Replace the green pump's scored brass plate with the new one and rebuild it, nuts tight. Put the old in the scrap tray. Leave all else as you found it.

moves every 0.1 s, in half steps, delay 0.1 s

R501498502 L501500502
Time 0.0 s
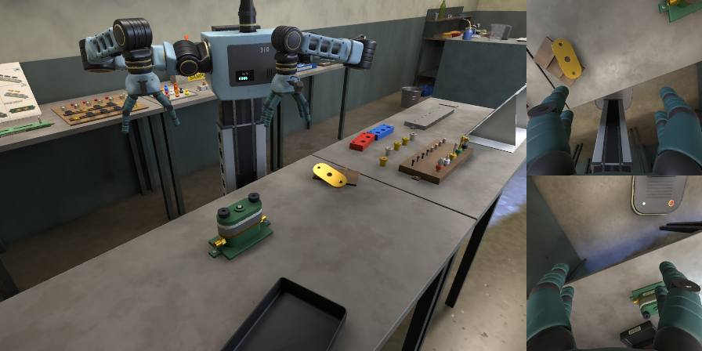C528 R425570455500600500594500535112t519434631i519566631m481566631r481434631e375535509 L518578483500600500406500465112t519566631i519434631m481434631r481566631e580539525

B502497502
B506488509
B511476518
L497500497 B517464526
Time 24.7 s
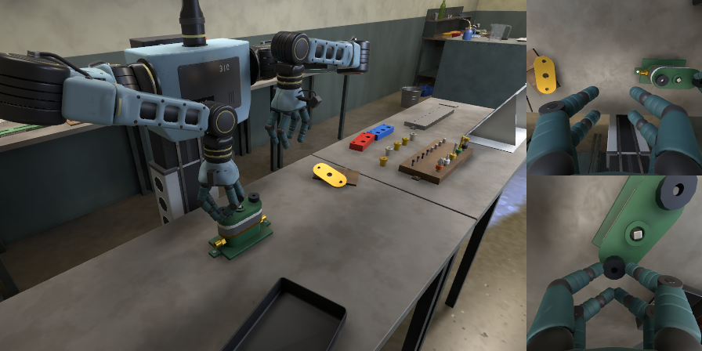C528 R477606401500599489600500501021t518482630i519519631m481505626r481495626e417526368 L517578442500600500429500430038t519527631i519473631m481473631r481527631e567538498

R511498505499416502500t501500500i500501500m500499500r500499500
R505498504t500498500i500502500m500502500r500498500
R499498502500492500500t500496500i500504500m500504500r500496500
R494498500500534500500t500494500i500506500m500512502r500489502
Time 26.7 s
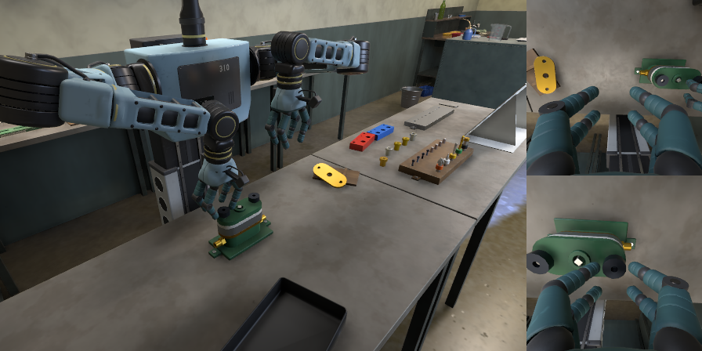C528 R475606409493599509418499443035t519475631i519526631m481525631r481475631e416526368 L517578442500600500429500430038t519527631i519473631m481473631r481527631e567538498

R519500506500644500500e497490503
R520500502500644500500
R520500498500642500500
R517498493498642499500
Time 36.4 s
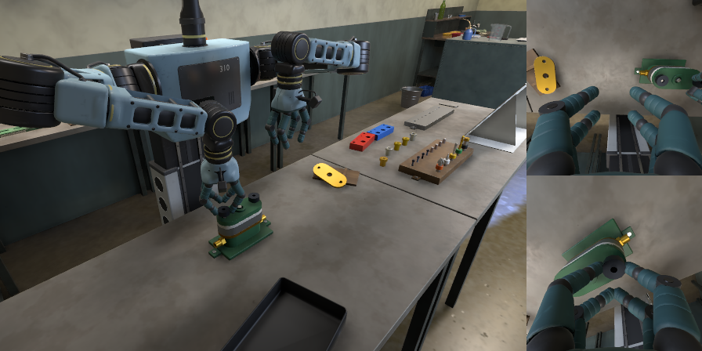C528 R476606409496599510409500460021t519481631i519518631m481505627r481495626e415527368 L517578442500600500429500430038t519527631i519473631m481473631r481527631e567538498

R483498488499356502500e515496500
R488498486500356500500e511502499
R490500484500354500500e509502499
R495498482500354500500e508500500
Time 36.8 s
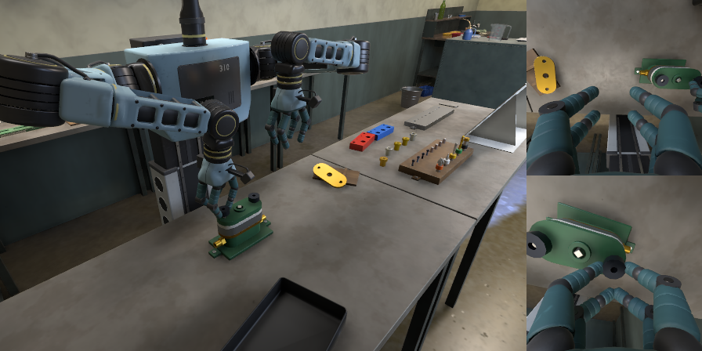C528 R473606406489599503471500404021t519481631i519518631m481505627r481495626e417526368 L517578442500600500429500430038t519527631i519473631m481473631r481527631e567538498

R498498480500356500500e508498502
R503498482500356500500e506498502
R507498483500356500500e504498501
R510498486500356500500e502498501
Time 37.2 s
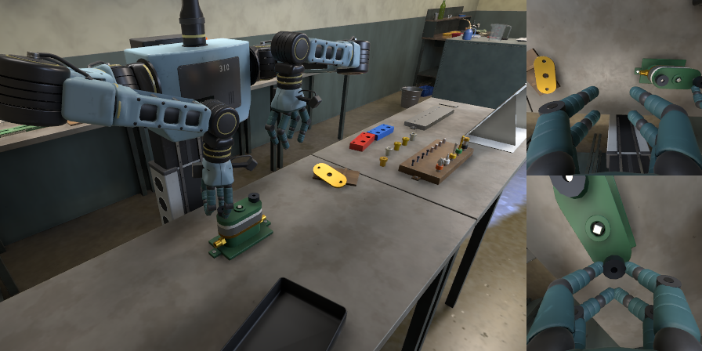C528 R474606403491599494554500416021t519481631i519518631m481505627r481495626e418526368 L517578442500600500429500430038t519527631i519473631m481473631r481527631e567538498

R514496490499356502500e500498500
R517496493500356500500e498500501
R518494497500354500500e495500503
R518494501500354500500e490502499
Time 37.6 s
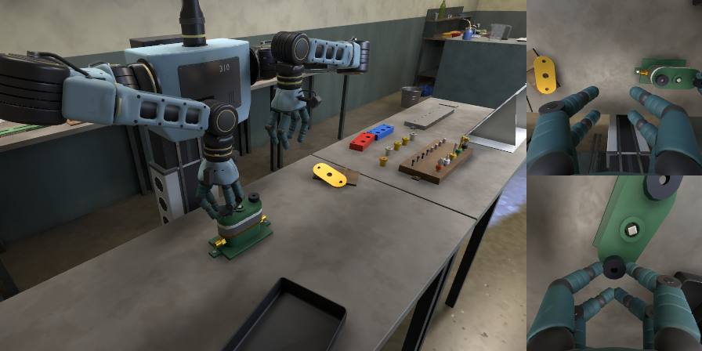C528 R477605401498599489599500486021t519481631i519519631m481505627r481495626e417526368 L517578442500600500429500430038t519527631i519473631m481473631r481527631e567538498

R517494505500362500500e490504499
R513496504500404500500e496500501
R505498504500450500500e498500501
R501498502
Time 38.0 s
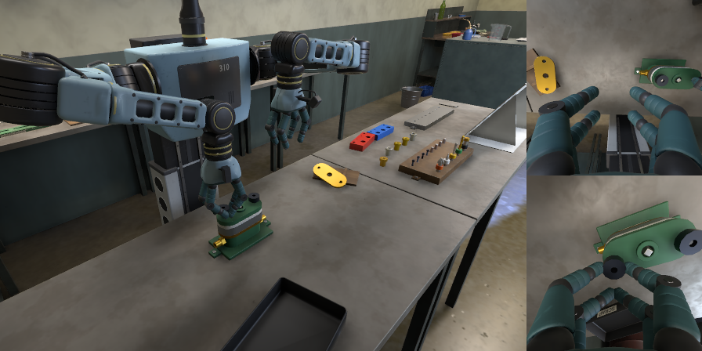C528 R479605401505599490588500547021t519481631i519519631m481505627r481495626e416526368 L517578442500600500429500430038t519527631i519473631m481473631r481527631e567538498

hold
R499498502500500500500
hold
R499496502
R498482501500504500500
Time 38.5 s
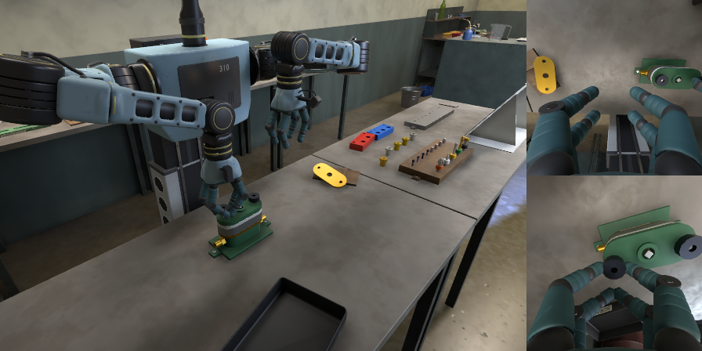C528 R479605401505599490587500549021t519481631i519519631m481505627r481495626e416526368 L517578442500600500429500430038t519527631i519473631m481473631r481527631e567538498

R494466498500512500500
R482460490500542500500
R466466481500576500500 L498500501500506500500
R456480474500606500500e459500504 L490506491500538500500
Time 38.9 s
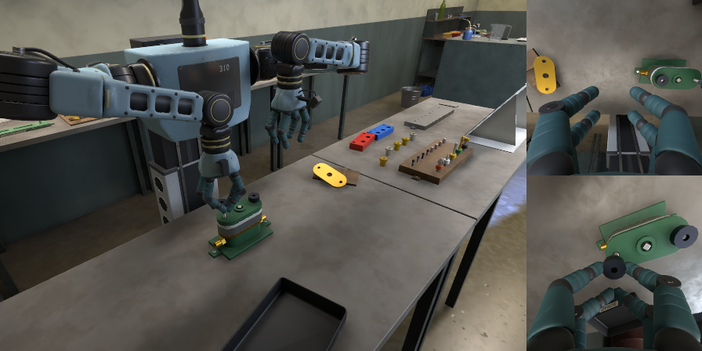C528 R477599400503599490596500529021t519481631i519519631m481505627r481495626e411524368 L517578442500600500428500431038t519527631i519473631m481473631r481527631e567538498

R449490470500620500500e455506505 L481512480502576501500
R447496467499626502500t499523490i501464479e453510504 L473516471504608501500
R446500465499628502500e450514508 L469520465506624502500e482502451
R446502465499628502500e445518508 L469520465504630501500e475492453
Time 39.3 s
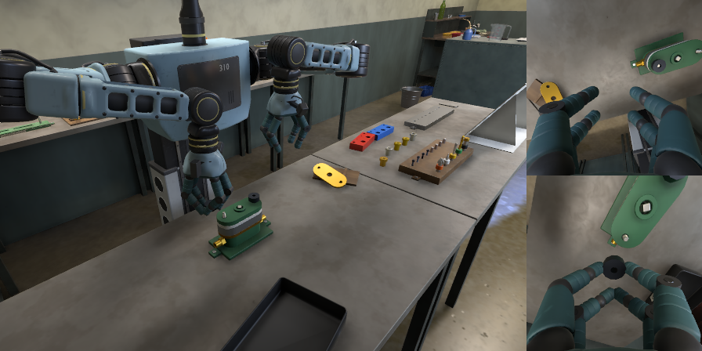C528 R468598394495599491591500458021t519481631i519518631m481505627r481495626e402526369 L513580438500600503403500478038t519527631i519473631m481473631r481527631e565539491

R447504467498628499500e442522512 L469520465504632501500e475492453
R447512469498628501500e442532512 L468520467504634499500
R447522469498626501500e437546514 L468520467502634499500
R450538470499616502500 L469522465503634497500
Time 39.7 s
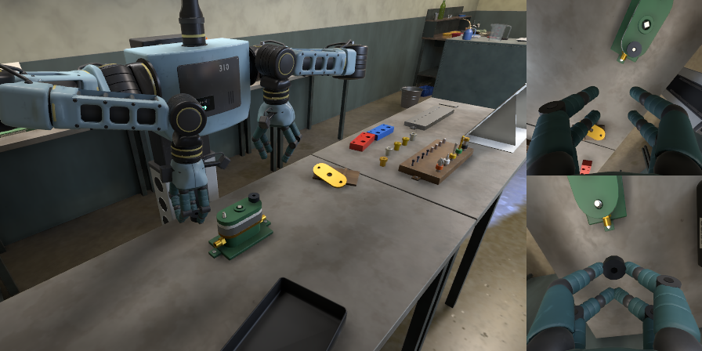C528 R459600388490599496536500407021t518481631i519518631m481505627r481495626e392532371 L508584432503600505416500554038t519527631i519473631m481473631r481527631e560539482

R456554472500602500500 L469524465503632497500
R468566482500576500500 L469528465501632496500
R478574489498552499500 L470532468501632496500
R489578497498528501500e501526496 L470542468499632496500
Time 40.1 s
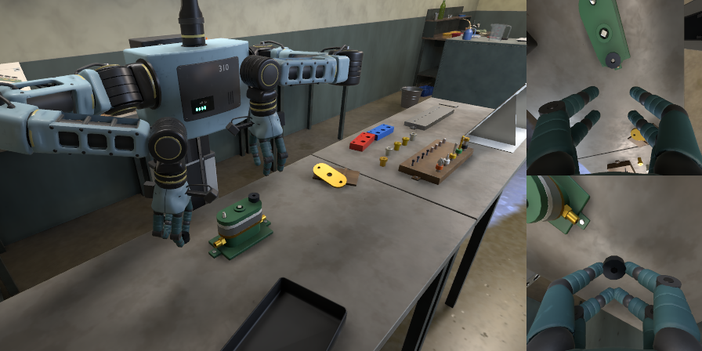C528 R452611383489599503486501401021t518481631i519518631m481505627r481495626e385539374 L503589425508600502479500598038t519527631i519473631m481473631r481527631e555541475

R496578501e511528491 L471550470499626496500
R499578502 L478558477499600498500
R501574502 L485558487499568498500
R499560504 L491542495498536499500
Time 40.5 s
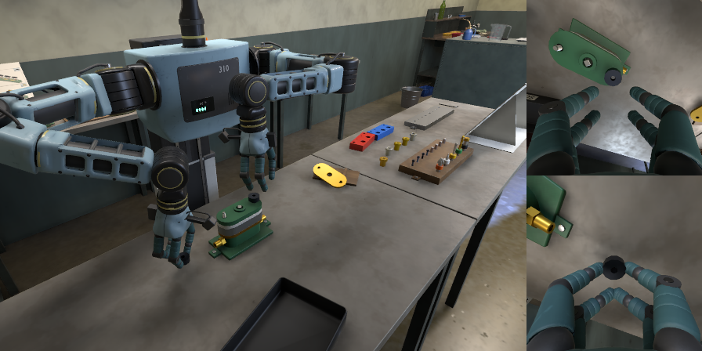C528 R452625383488599502480500402021t518481631i519518631m481505627r481495626e388543372 L499598420510599497541499591038t519527631i519473631m481473631r481527631e552545471

R499542504t500518493i500471486m500485491r500515491
R499520504t500506498i500490496m500495497r500505497
Rt500499500i500501500m500501500r500499500
Rt500497500i500503500m500503500r500497500 L501498502
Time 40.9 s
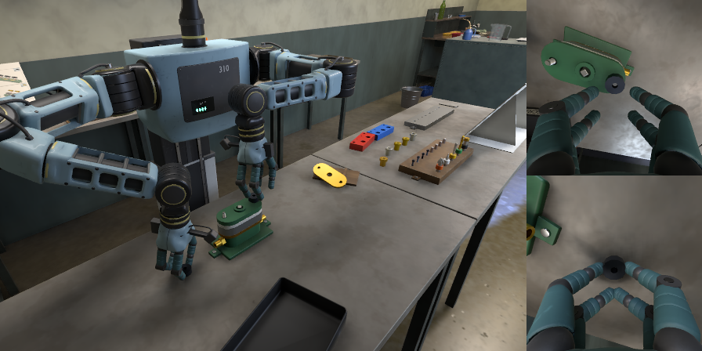C528 R452631383489599502480500402024t518480631i519520631m481506627r481494627e389544371 L498601419510599495547500588038t519527631i519473631m481473631r481527631e552546471

Rt500495500i500504500m500505500r500495500
Rt500491500i500508500m500515503r500486503
Rt500493500i500506499m500516503r500484503
Rt500497500m500515503r500486503
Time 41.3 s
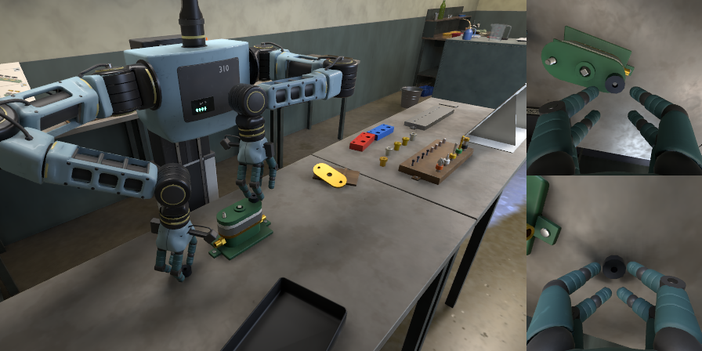C528 R452630383489599502481500402038t518472631i519526631m481517629r481483629e389544371 L499601419510599495547500588038t519527631i519473631m481473631r481527631e552546471

Ri500501500m500509502r500491502
Rm500505501r500495501
Rm500503501r500497501
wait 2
Rr500499500
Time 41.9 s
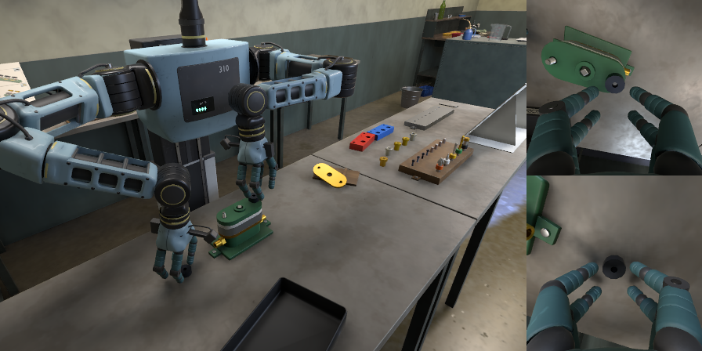C528 R452630383489599502481500402039t518472631i519527631m481526631r481474631e389544371 L499601419510599495547500588038t519527631i519473631m481473631r481527631e552546471

R501496502
R501480502
R501462502
R499448504
R499446504
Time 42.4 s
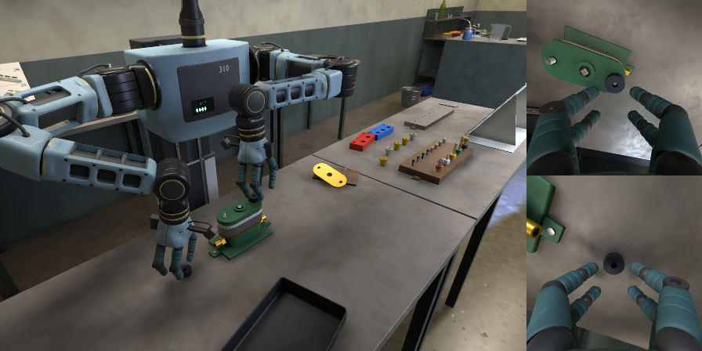C528 R452625383489599502481500402039t518472631i519527631m481526631r481473631e387543372 L499601419510599495547500588038t519527631i519473631m481473631r481527631e552546471

R499460504
hold
hold
hold
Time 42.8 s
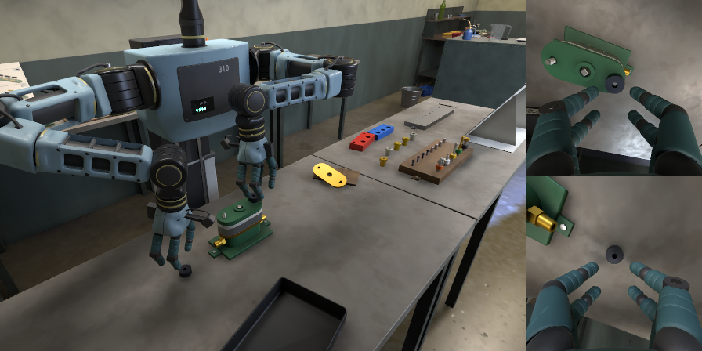C528 R452621383489599502481500402039t518472631i519527631m481526631r481473631e386543373 L498601419510599495547500588038t519527631i519473631m481473631r481527631e552546471

hold
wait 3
R502500501
hold
hold
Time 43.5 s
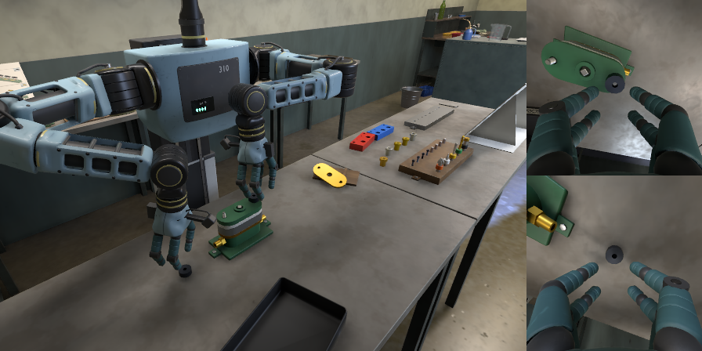C528 R452621383489599502481500402039t518472631i519527631m481526631r481473631e386543373 L498601419510599495547500588038t519527631i519473631m481473631r481527631e552546471

hold
hold
L499512504498506499500
L499522504498510499500
L501530502
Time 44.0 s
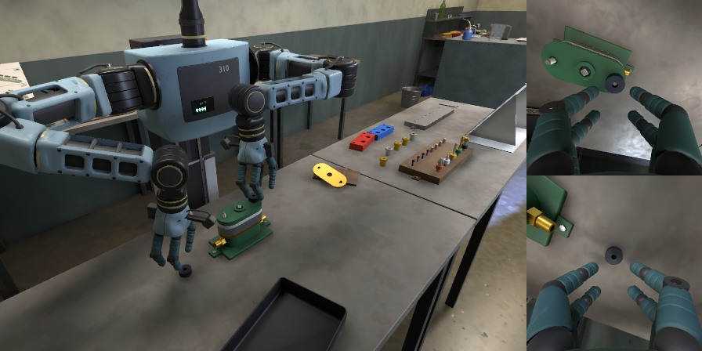C528 R452621383489599502481500402039t518472631i519527631m481526631r481473631e386543373 L498602419510599495548500588038t519527631i519473631m481473631r481527631e552546471

L501526502
L501520502
hold
L499504504
